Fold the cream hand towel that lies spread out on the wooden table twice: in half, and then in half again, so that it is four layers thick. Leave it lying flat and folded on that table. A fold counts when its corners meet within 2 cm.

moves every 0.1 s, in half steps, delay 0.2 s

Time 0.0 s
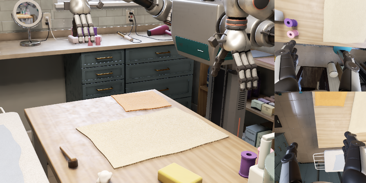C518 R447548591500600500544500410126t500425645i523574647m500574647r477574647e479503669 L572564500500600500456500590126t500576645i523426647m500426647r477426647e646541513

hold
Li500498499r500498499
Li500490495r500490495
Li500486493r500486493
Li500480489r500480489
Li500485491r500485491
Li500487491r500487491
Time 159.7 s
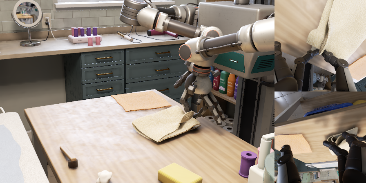C518 R550599565461591486531498405090t500407635i523567647m500515647r477546647e499527613 L550604531493600506415490551003t500511645i523399630m500491646r477399630e600519464

R503502468501504508500 L457468510497504468500
R499504466501504508500 L453472510497504468500
R495508463501504508500 L449476512497504468500e423492551
R493510463501504508500 L449484512499504470500e427500552
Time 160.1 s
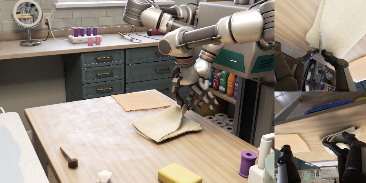C518 R550599558456589489528502404090t500407635i523567647m500515647r477546647e504527607 L541596533520598503417515554003t500511645i523399630m500491646r477399630e585517473

R489510465501504506500 L455490508498504476500e438508547
R489508471502502504500 L465496505498502482500e452508538
R492506479502500504500 L476498504497502488500
R495504488 L486500503499502492500
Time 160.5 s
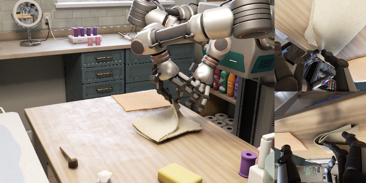C518 R548601550451587492525505403090t500407635i523567647m500515647r477546647e508527602 L532593535539592501424532556002t500511645i523399630m500490647r477399630e571517483

L494500501
hold
hold
Rt500515509i500496500m500509500
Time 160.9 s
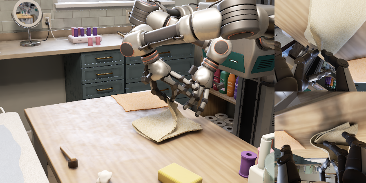C518 R547602549450586492525505403090t500407635i523567647m500515647r477546647e509528601 L530593535542591500425535557002t500510645i523399630m500490647r477399630e568518485

Rt500511506m500510500
R500500500500502500500t500516508i500496500m500511500
Rt500528511i500497500m500512500
Rt500529509m500512500
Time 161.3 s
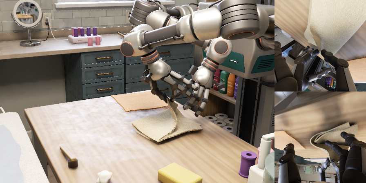C518 R547602549450586492525505403087t500419642i523563647m500524647r477546647e509528601 L530593535542591500425535557002t500510645i523399630m500490647r477399630e568518485

Rt500529508m500512500
Rt500530504m500510499
Rt500526502m500507500
Rt500520500
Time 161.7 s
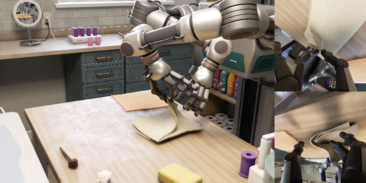C518 R547602549450586492525505403070t500450652i523561647m500537647r477546647e509528601 L530593535542591500425535557002t500510645i523399630m500490647r477399630e568518485

Rt500515498m500502500
Rt500512497
Rt500511496
R500500498500498500500t500510495
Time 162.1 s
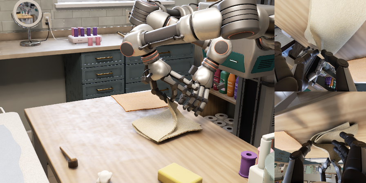C518 R547602549450586492525505403051t500472651i523561647m500541647r477546647e509528601 L530593535542591500425535557002t500510645i523399630m500490647r477399630e568518485

R499500492500492502500t500510495
R497502486498486504500
R496506480497478506500
R494508477497472506500
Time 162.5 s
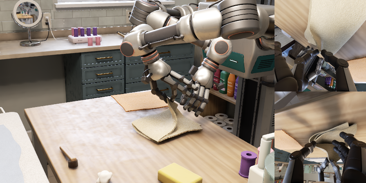C518 R547602547450586489530505405042t500482646i523561647m500541647r477546647e509527601 L530593535542591500425535557002t500510645i523399630m500490647r477399630e568518485

R494512481497470506500
R493516487497470508500
R495520492500482504500
R496520496500494500500
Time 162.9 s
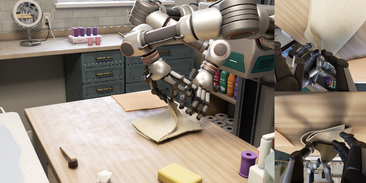C518 R546605542449583476550506413040t500483645i523561647m500541647r477546647e509527602 L530593535542591500425535557002t500510645i523399630m500490647r477399630e568518485

R498518498
R498514498
R500510500
R500506500
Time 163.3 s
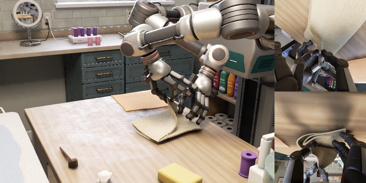C518 R545608542449583475552506415040t500483645i523561647m500541647r477546647e509529602 L530593535542591500425535557002t500510645i523399630m500490647r477399630e568518485

R500506500
hold
hold
hold
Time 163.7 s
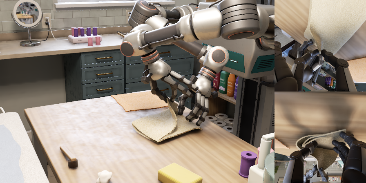C518 R545609542450583474552505415040t500483645i523561647m500541647r477546647e508530602 L530593535542591500425535557002t500510645i523399630m500490647r477399630e568518485

Rt500483500
Rt500482500
R500502500502500502500t500482500
Rt500485499
hold
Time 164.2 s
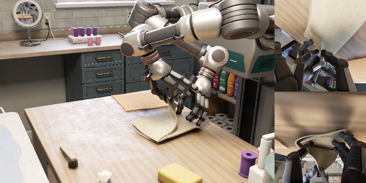C518 R545609542450582474552505415056t500467645i523560647m500541647r477546647e509530601 L530593535542591500425535557002t500510645i523399630m500490647r477399630e568518485

hold
hold
Rt500498500
hold
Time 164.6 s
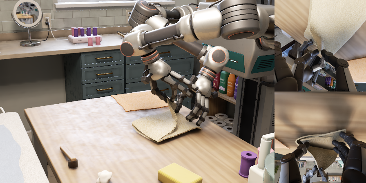C518 R545609542450582475552505415064t500459645i523560647m500541647r477546647e509530601 L530593535542591500425535557002t500510645i523399630m500490647r477399630e568518485

hold
R500496498
R502486496
R505480486500506500500
R510480477498512498500
R515486471498514498500
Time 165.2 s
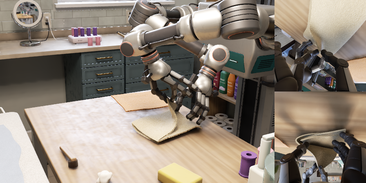C518 R546607540449583475550505414064t500459645i523561647m500541647r477546647e509529601 L530593535542591500425535557002t500510645i523399630m500490647r477399630e568518485

R515494469498514498500
R515502471498512498500
R512504475498510498500
R508504483498506498500
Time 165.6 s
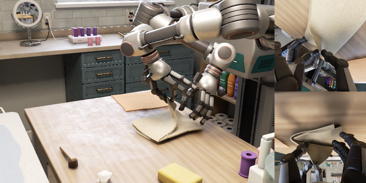C518 R549605533448583480541503409064t500459645i523561647m500541647r477546647e514530596 L530593535542591500425535557002t500510645i523399630m500490647r477399630e568518485

R505504488498504500500
hold
hold
hold
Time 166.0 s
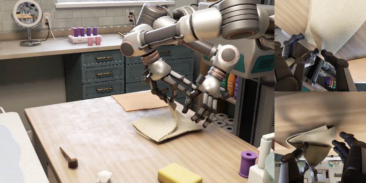C518 R550606531448583481538502408064t500459645i523561647m500541647r477546647e517532594 L530593535542591500425535557002t500510645i523399630m500490647r477399630e568518485

Rt500519500m500487500
Rt500518501m500488500
Rt500518500m500488500
Rt500514500m500488500
hold
